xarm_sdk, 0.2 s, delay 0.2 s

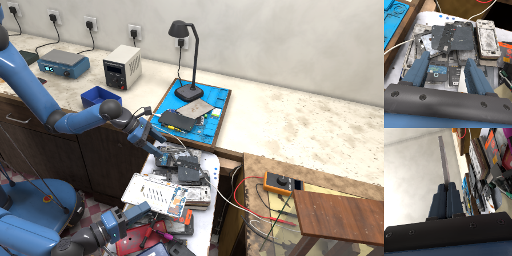R 763 -69 135, 59 80 -2, -4 0 -100, 6. L 711 194 124, 75 12 -65, 15 -99 0, 63. Camera 960 -459 838, -15 74 -66, 96 27 8
right.set_servo_cartesian([763.0, -69.0, 134.7, -91.2, 1.7, -36.5])
right.set_gripper_position(54)
left.set_servo_cartesian([710.8, 193.7, 124.4, -179.8, -49.6, 8.7])
left.set_gripper_position(567)

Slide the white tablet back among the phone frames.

right.set_servo_cartesian([763.4, -69.4, 134.4, -91.2, 1.7, -36.4])
right.set_gripper_position(4)
left.set_servo_cartesian([752.7, 115.9, 165.9, -178.5, -48.3, 4.0])
left.set_gripper_position(250)
